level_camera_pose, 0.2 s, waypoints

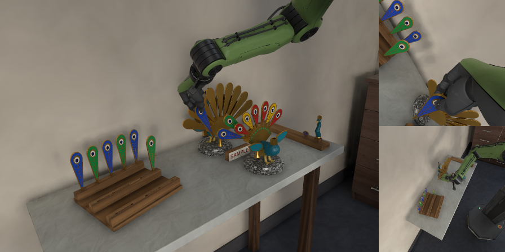R 11 284 862, 31 87 39, -72 -6 69, 0, tips 15 39 124, 24 54 125, 6 53 126, -10 38 60. Base. Camera 1317, -2 37 93, 100 6 0
R503571466531587539428494569000t500500500i500500500m500500500r500500500 B500500500

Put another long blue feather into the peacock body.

Rt502510496i499496498m500495497 B500500498
